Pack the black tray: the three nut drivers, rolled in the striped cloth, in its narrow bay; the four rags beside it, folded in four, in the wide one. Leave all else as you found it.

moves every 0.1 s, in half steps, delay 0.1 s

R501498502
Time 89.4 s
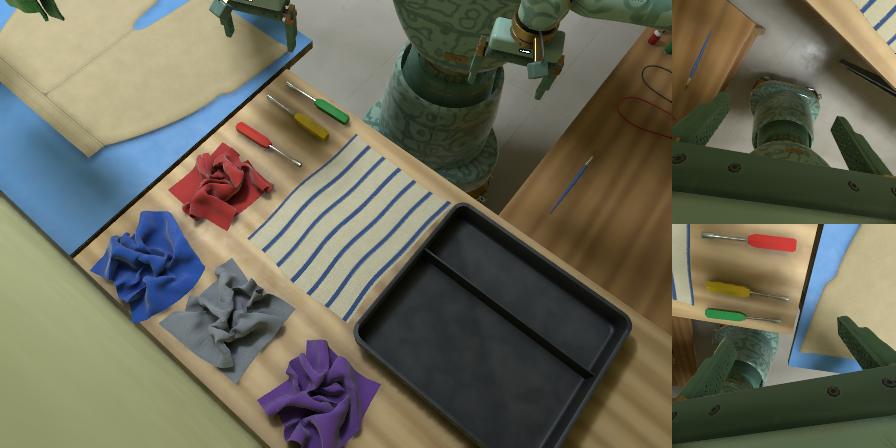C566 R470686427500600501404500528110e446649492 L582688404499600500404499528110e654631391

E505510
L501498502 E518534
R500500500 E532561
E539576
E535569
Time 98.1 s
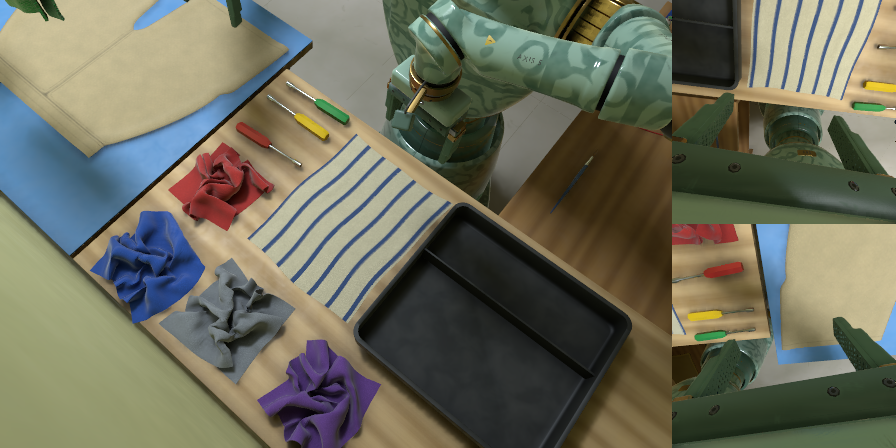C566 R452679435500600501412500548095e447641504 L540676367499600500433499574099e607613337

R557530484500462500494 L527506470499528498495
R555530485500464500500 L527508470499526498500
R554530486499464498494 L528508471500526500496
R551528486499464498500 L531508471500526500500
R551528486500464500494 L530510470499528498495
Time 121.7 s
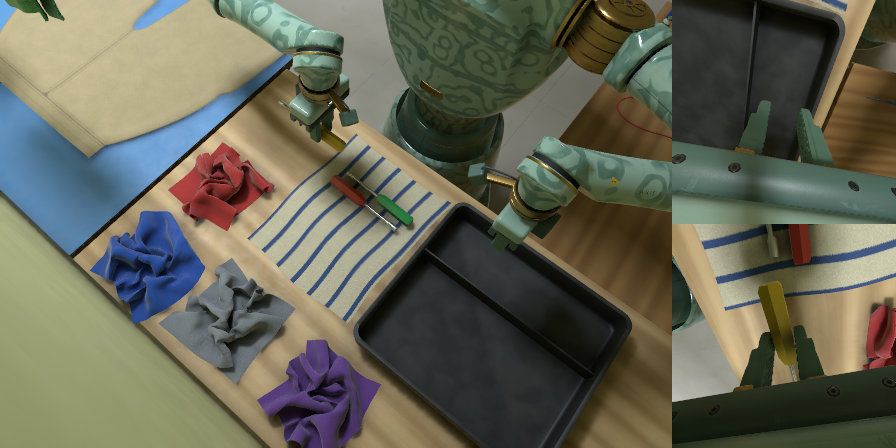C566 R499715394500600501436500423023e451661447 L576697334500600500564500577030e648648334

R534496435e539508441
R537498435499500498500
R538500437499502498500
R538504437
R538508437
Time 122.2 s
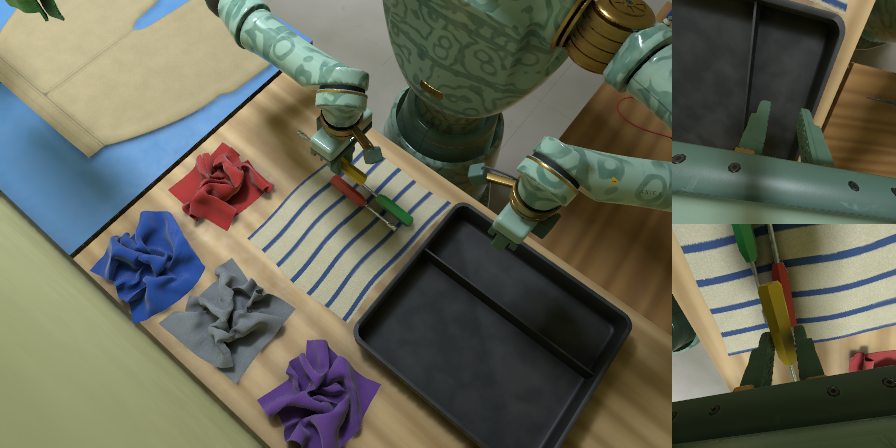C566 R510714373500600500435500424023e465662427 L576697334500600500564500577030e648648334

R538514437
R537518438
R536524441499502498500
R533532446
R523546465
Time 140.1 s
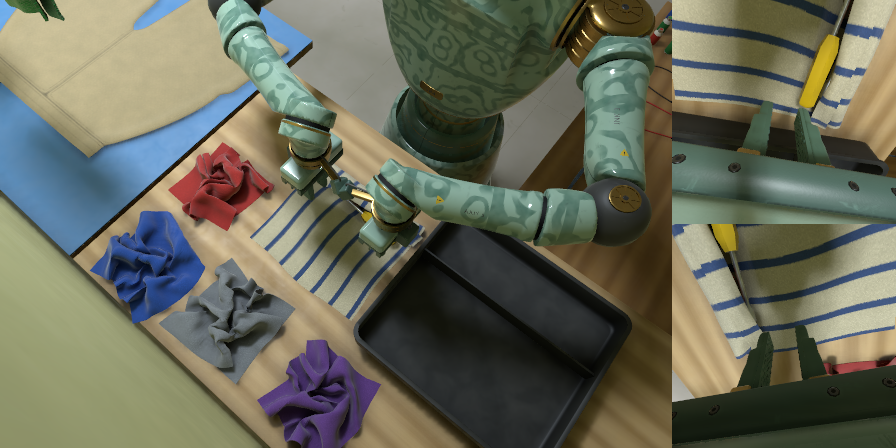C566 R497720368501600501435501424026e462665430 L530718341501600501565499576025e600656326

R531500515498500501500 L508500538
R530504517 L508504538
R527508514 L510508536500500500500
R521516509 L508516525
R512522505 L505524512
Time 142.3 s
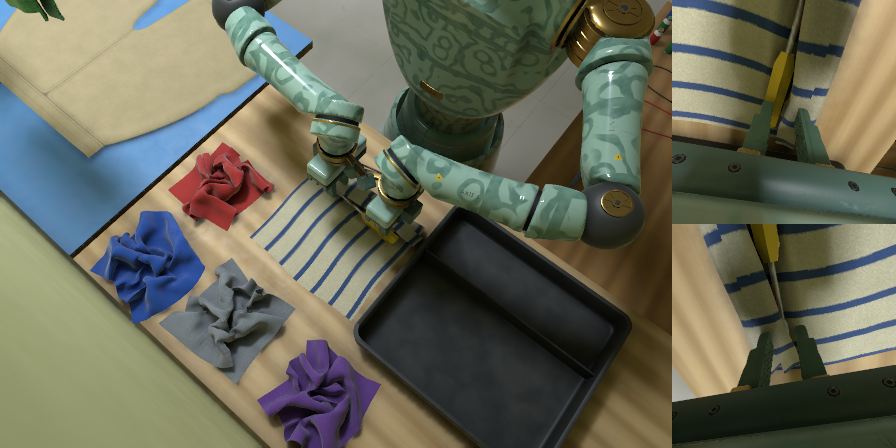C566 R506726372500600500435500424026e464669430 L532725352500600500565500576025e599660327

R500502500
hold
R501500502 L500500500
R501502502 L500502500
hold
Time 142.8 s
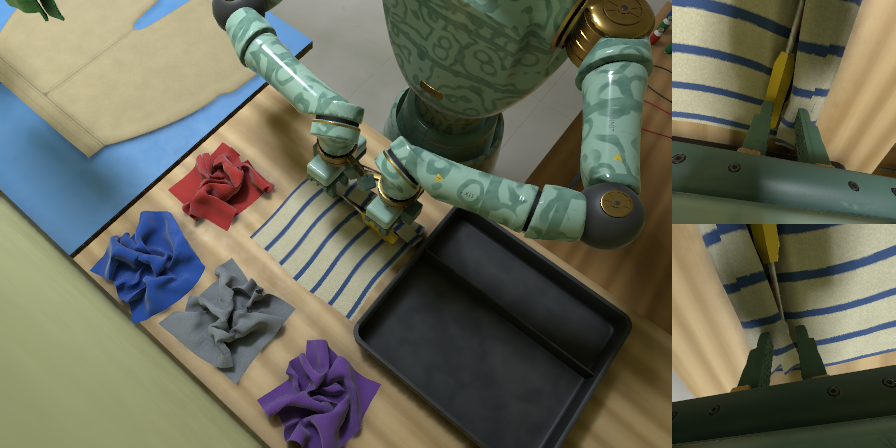C566 R506727372500600500435500424026e464669430 L532725352500600500565500576025e599660327

hold
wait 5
R500498500
R497498497 L499498498
R495498494499498498500 L495498494
R493498488 L491498489
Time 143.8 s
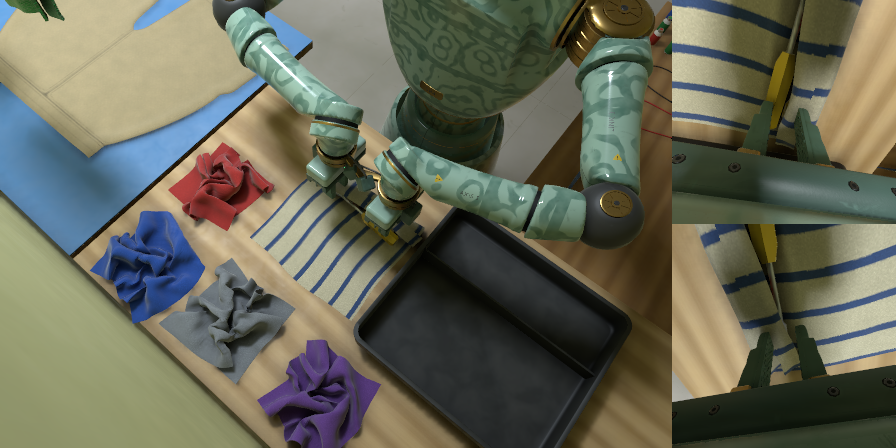C566 R505727371500600500436500423026e464669430 L532725351500600500565500576025e599660327

R488500486 L490498488
R488500486 L488498486
R488500486 L487498485
R488498486 L487498485
R487498485 L487500485
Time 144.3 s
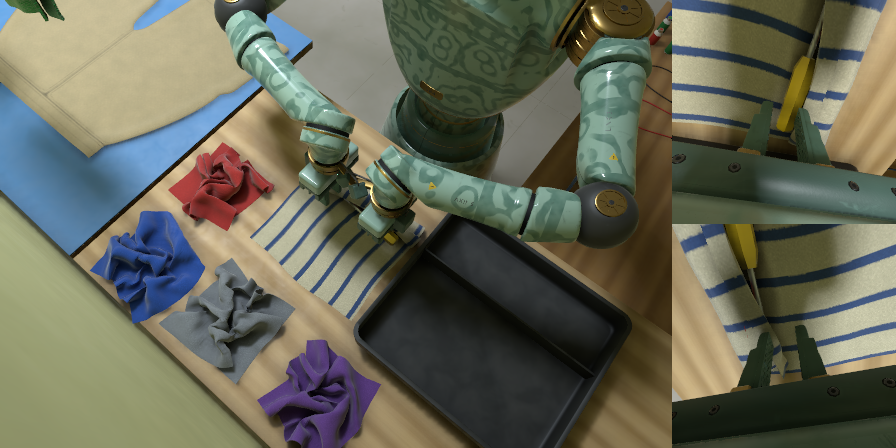C566 R502727367501600500436500423026e465670429 L528725347500600500565500576025e597660327

R489500483 L488500486
R488500486 L488498486
R488500486 L488498486
R488500486 L488498486
R488502486 L488500486
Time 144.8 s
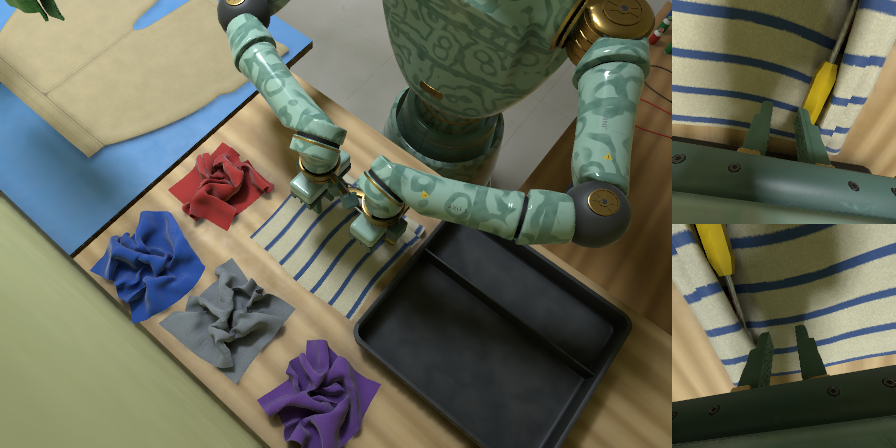C566 R498727363500600500436500423026e466670428 L525725343500600500565500576025e596661328

R490500488 L490500488
R492500491 L492500491
R495498494 L495498494
hold
hold
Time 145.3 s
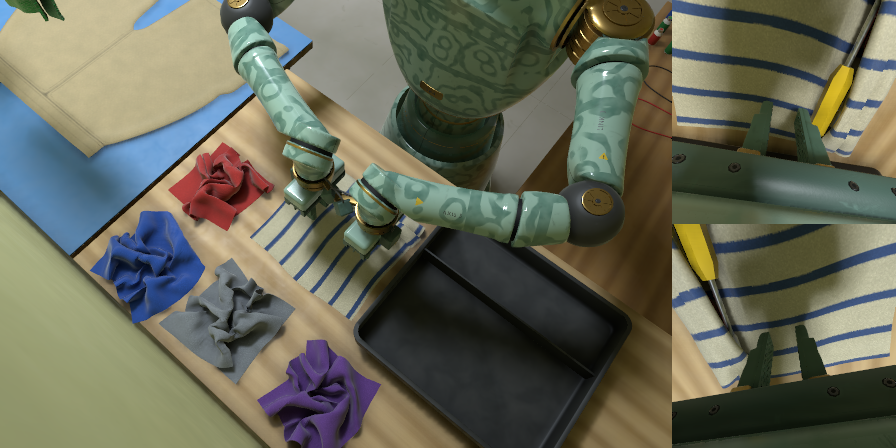C566 R496727360500600500436500423026e467670426 L523725340500600500564500576025e594661328

R501500502
hold
R500498500 L500498500
R492492496 L498492491
R481484493 L493486480
R470480486500502500500 L487482466500498500500
R460478481 L482480457
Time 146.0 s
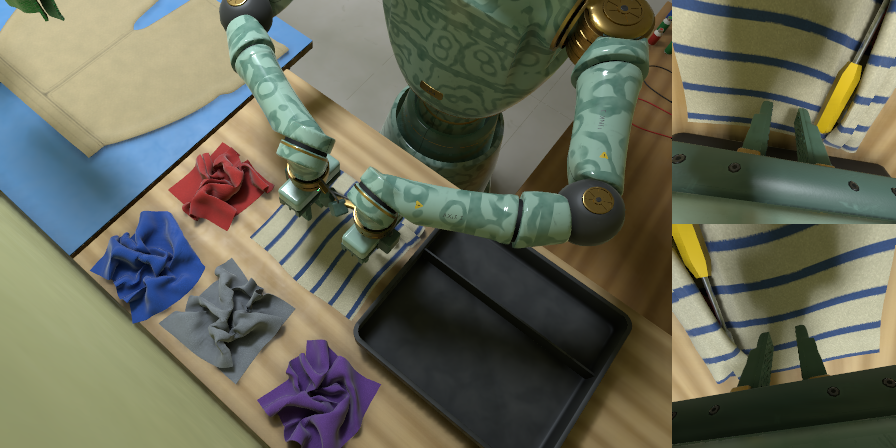C566 R493725359500600500436500423026e467669426 L522723337500600500564500577025e593660328

R456482479 L483484452
R455490478 L482490450
R455498475 L479498453
R456504472 L479504453
R458508475 L480508454
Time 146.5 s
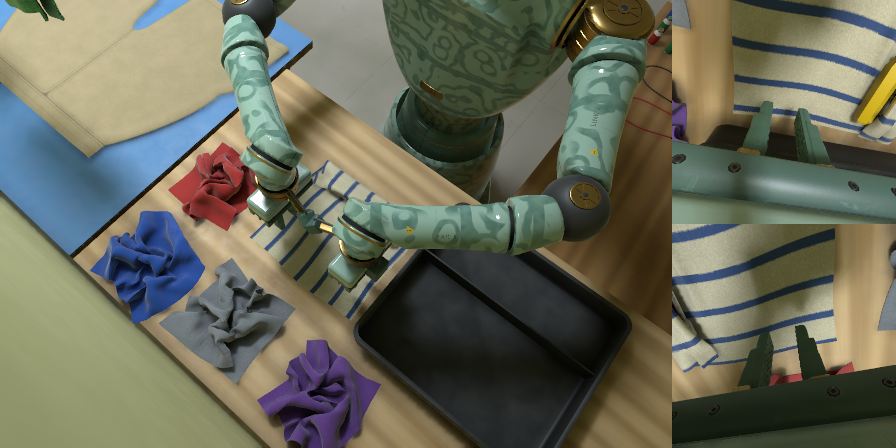C566 R481722352501600500435501424026e469667424 L516721323500600501564500577025e589660329

R464512478 L482510460
R474510485 L487508472
R484508490 L490506482
R493504495 L495504491
hold
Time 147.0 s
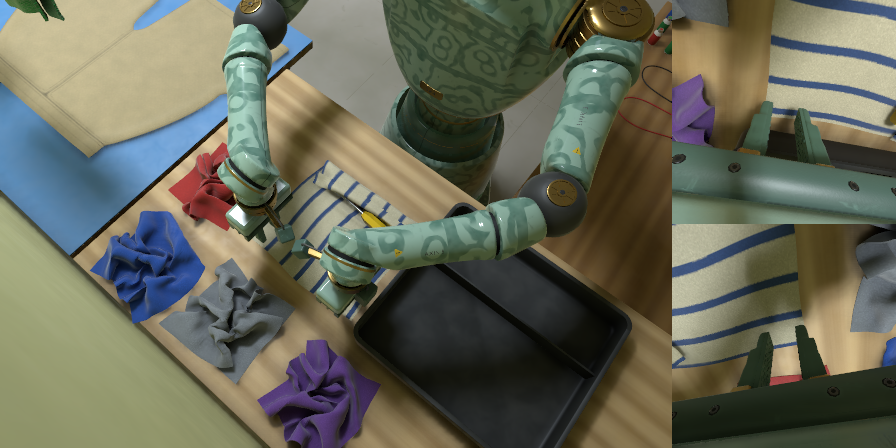C566 R473725348500600500436500424026e474668420 L512723315500600500564500577025e582662332

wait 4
R500498500
hold
R500498500
hold
hold
R500504500 L500506500
R499514498 L500514500
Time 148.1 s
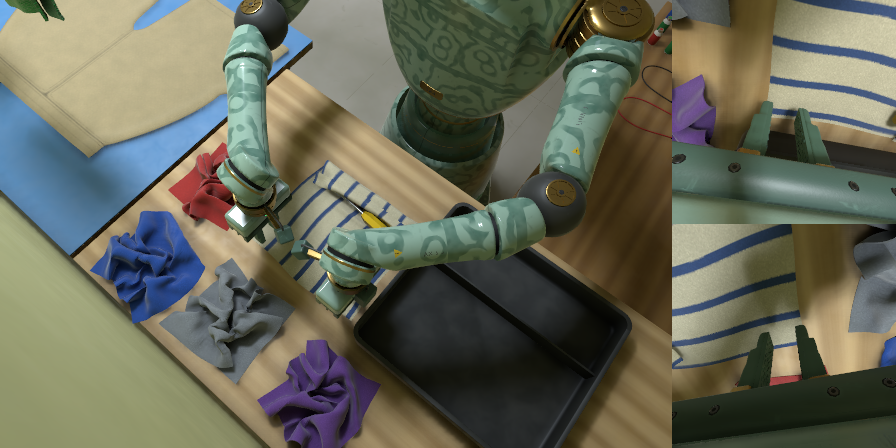C566 R473725348500600500436500424026e474668420 L512724315500600500564500577025e582663332

R497522500 L497522500
R497526500501500502500 L496526498
R497522500 L497522500500502500500
R500512500 L500512500
R501504502 L500504500
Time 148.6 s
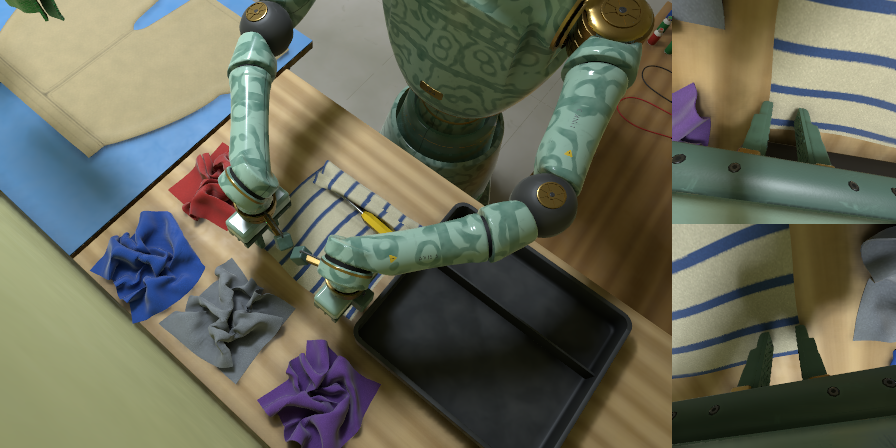C566 R472731347500600501436500424026e476670419 L511730314500600500564500576025e581666333

hold
hold
hold
R498500501
R498502501 L500502500
R501504502 L500504500
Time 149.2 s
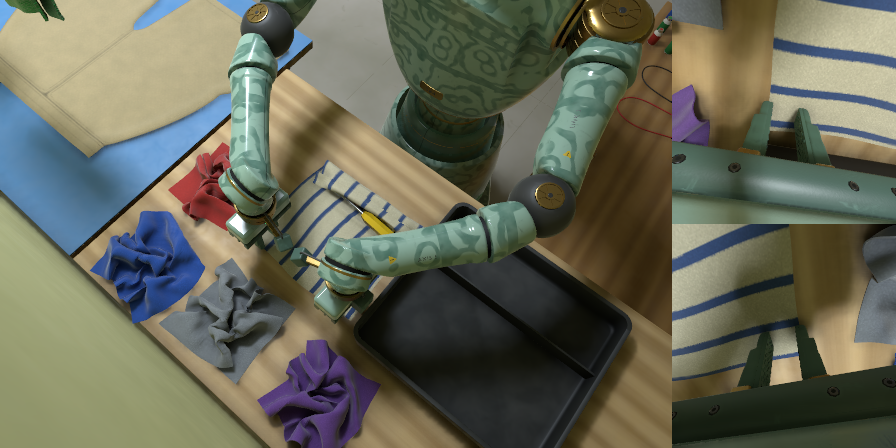C566 R472732347500600500436500424026e477671419 L511730314500600500565500576025e580666334

R501506502 L500506503
L501506502
hold
L501506502
hold
R501506502502500499496 L501506502502500499496
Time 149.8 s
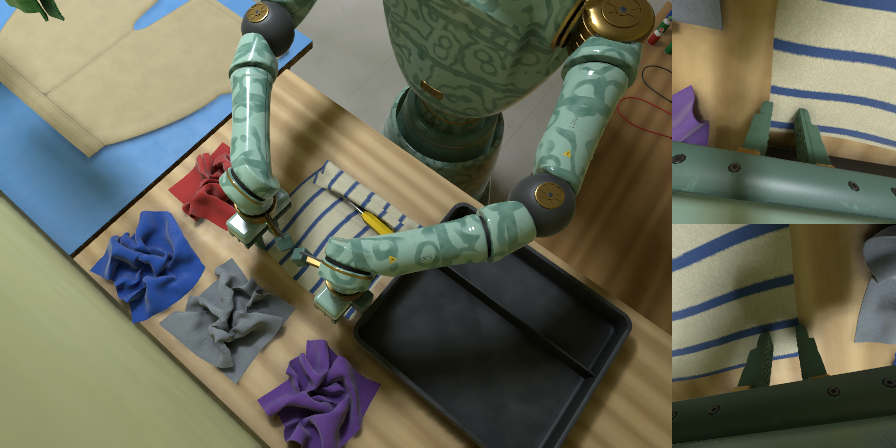C566 R472732347499600500436499424026e477671419 L511731314499600500565501576025e580667334

R503506503 L503506503
R504506505502500499493 L504506505500500500496
R504506505 L504506505
R504506505499500498496 L504506505500500497495
R504506505 L507506505
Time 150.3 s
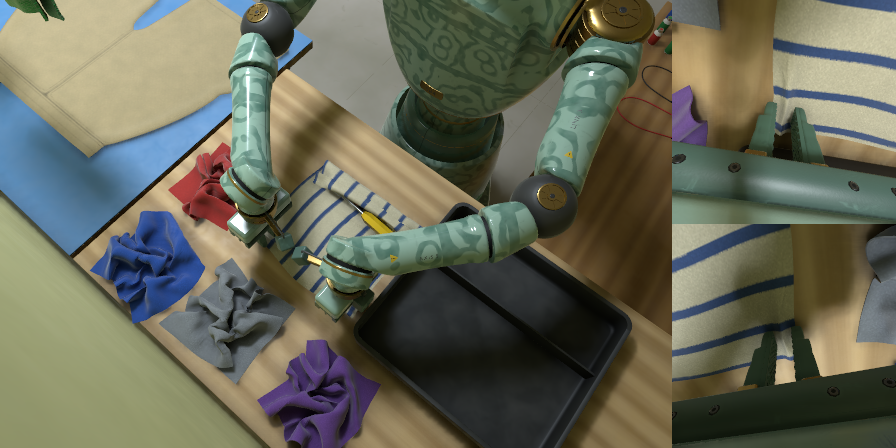C566 R472732348499600500436500424014e476671419 L511731315499600500565501576013e581667333

R504506505502500499496 L507506505502500499497
R505506506 L505506503
R505506506502500499497 L504506505500500500497
L505506506
R504506505500500500495 L507506505502500499495
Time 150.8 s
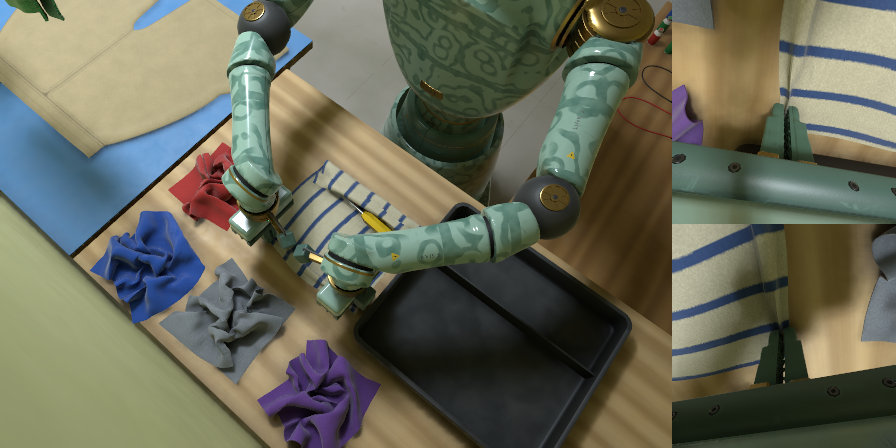C566 R473732348500600500435500424004e475671420 L512731316499600499565501576004e582667333

R505506506
L504506502
hold
hold
L503506503
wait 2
L503506500
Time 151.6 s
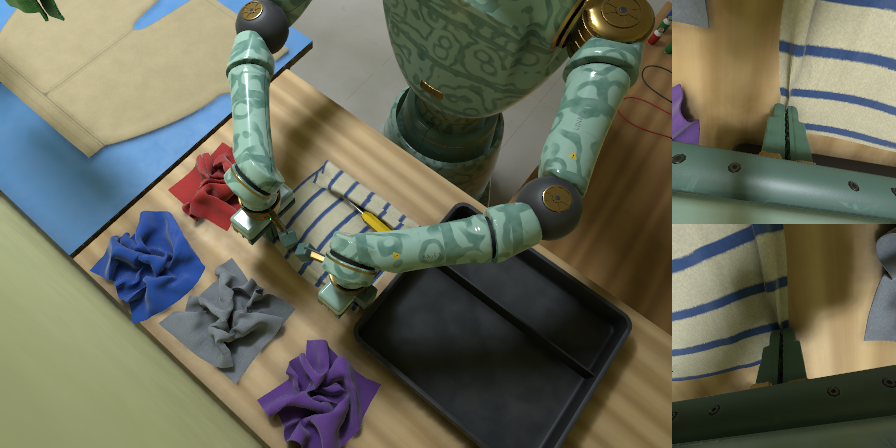C566 R473732349499600500436499424002e474672421 L512731316499600500565500576002e583667333

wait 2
R504494507 L507496505
R507482512 L509484508
R512468514 L513468512
R514460520 L517458517
R516458523 L518458521499500498500
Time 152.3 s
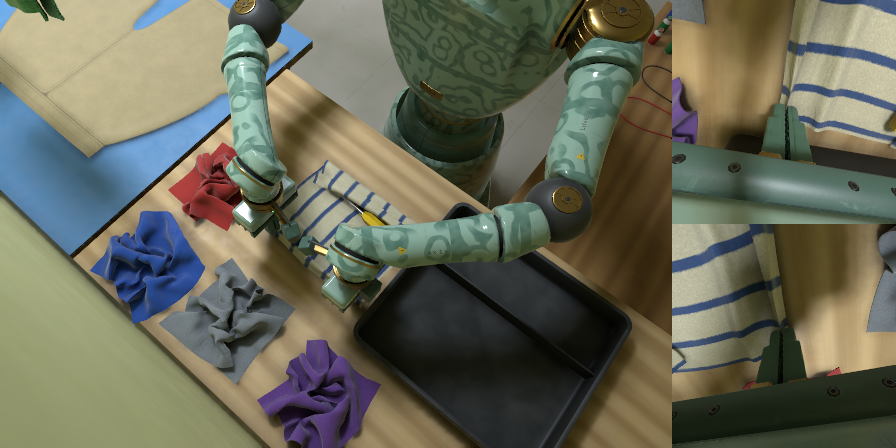C566 R476726352500600500435500424002e470670424 L515725319500600500565500576002e587663330

R516460523 L518460521
R518462524500498500500 L522462523498500501500
R522462526498498501500 L523464525497500503500
R523466528497500503500 L523466528
R523468530497500503500 L523468528498498501500
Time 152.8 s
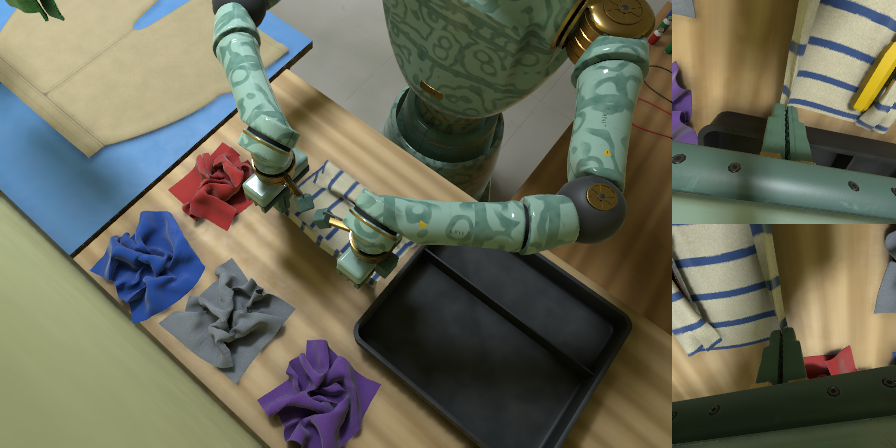C566 R481717358499600498436498423002e465665428 L520716325498600498564503576002e593658328

R524472532497500503500 L524474529497500503500
R527476532497500503500 L529476531495500504500
R528480534497500503500 L530480532495500504500
R530482535495500504500 L528482534497500503500
R528484536497500505500 L530486535497500503500
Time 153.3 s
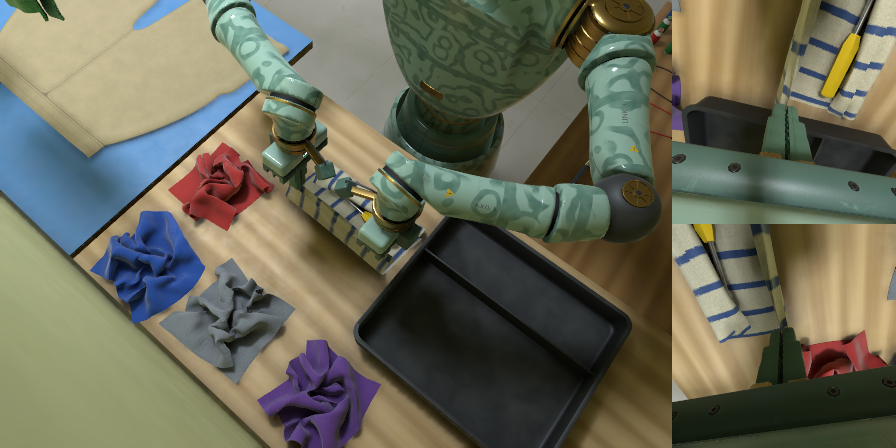C566 R488710366496600494436493424002e459661433 L527709333495600494564508576002e601653326

R528488536497500505500 L532488535494500502500
R531494537495500504500 L532494535494500502500
R531500537495500504500 L530500535495500504500
R528506536495500504500 L530504535495500504500
R530510535495500504500 L531510534495500504500
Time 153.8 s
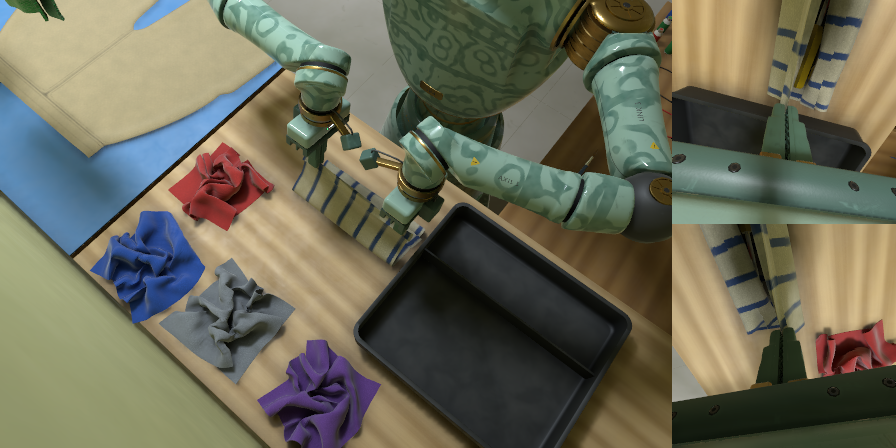C566 R496708376491599489436486424002e456657438 L536707343491599489564514576002e608651325

R530514535495500504500 L531514534494500505500
R528516534497500505500 L528518534495500504500
R527522532498500504500 L527522532497500503500
R526526531497500503500 L527528529497500503500
R523530528 L525532526497500503500
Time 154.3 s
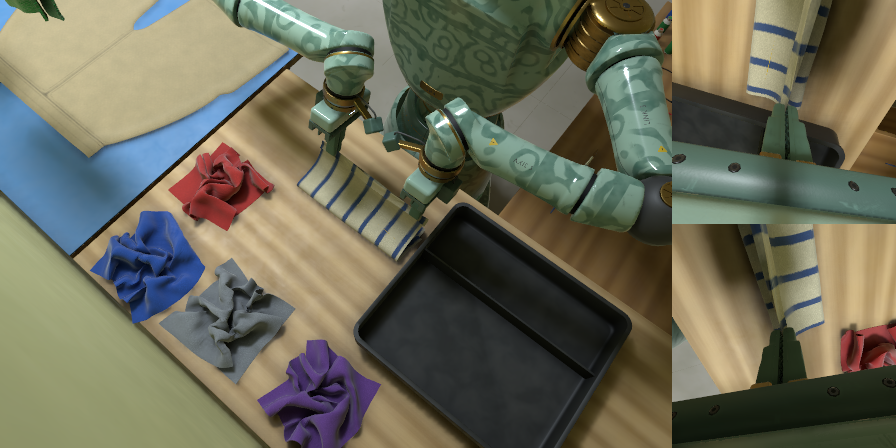C566 R504713385488598485437481425002e455658439 L543712352487598485563520575002e613652325

R521534524497500503500e504528499 L522532526496500501500
R519536523 L519536523496500501500
R519538523497500503500 L520538520497500503500
R518536519497500503500 L518536519497500503500
R514534514497500503500 L516534516497500503500
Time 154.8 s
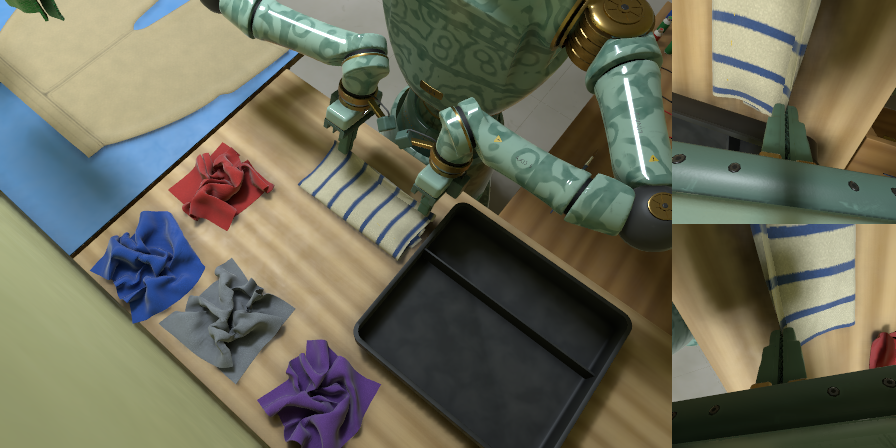C566 R510723392486597482438477425002e456665438 L549722359485597482562523575002e614659325

R509526511 L511526509497500503500
R506516508498502501500 L505516506
L503508503
hold
R500500500
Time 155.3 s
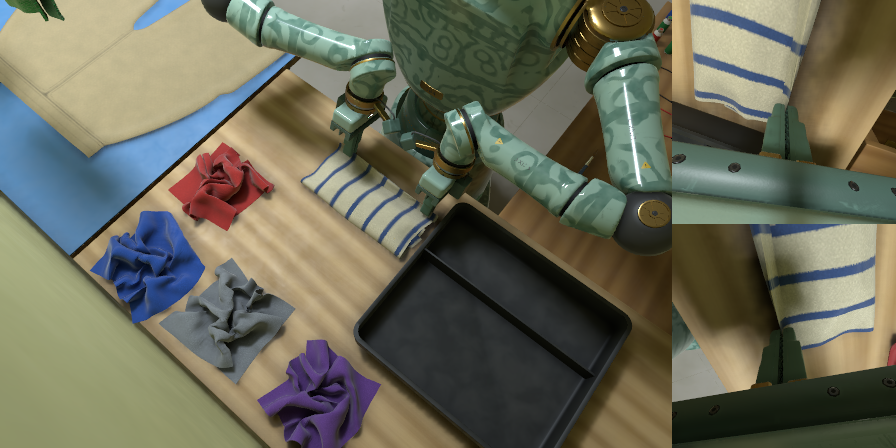C566 R512729393484597481437475426002e458669438 L551728361484597480562526574002e615663326

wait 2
L501498502
R500498503502498499500 L503498503502500499500
R502498506506498498500 L505498506506500495500
R506500508512500493500 L506498508511500491500
R508502509515500487500 L508498509515500487500
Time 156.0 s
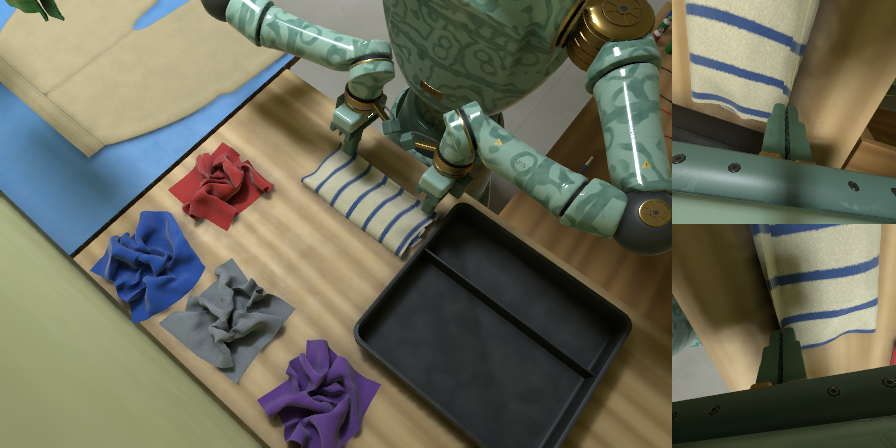C566 R513729394486598484438479425002e457669438 L552728362486598484563521575002e615663326

R508504509517500486500 L508502509518500485500
R506506508515500487500 L506506508517500486500
R505508506512500490500 L507508505514500488500
R503506503509500492500 L504508505509500492500
R500504503506500495500 L503504503505500496500
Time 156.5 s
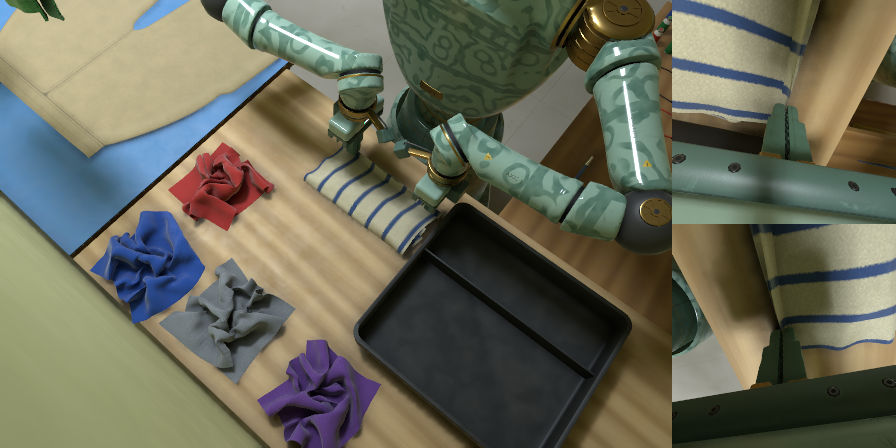C566 R514731396499600498436498423002e457670439 L553729363499600499564502577002e614662326

hold
R501500502
hold
L500500500
hold
hold
L500500500
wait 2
